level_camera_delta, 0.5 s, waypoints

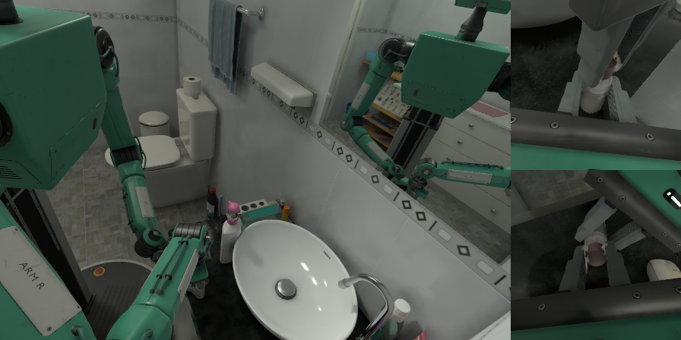R -71 768 453, 11 99 4, -35 0 94, 23. L -69 807 454, 81 42 -40, -44 0 -90, 29. Base. Camera 852, 8 60 80, 99 -13 0

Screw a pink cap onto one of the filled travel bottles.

R501500505500615500490 L500500499500485499491 B500500499
